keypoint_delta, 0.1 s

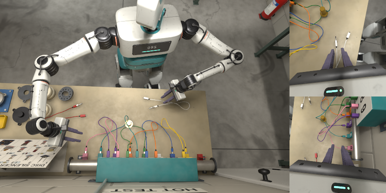R -267 992 96, 42 90 -7, -14 -1 -99, 30. L 235 1114 359, -40 91 -15, -35 0 94, 29. Base. Camera 1214, 9 94 32, 100 -9 0

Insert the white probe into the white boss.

R500500500 L487512499499499494502498495
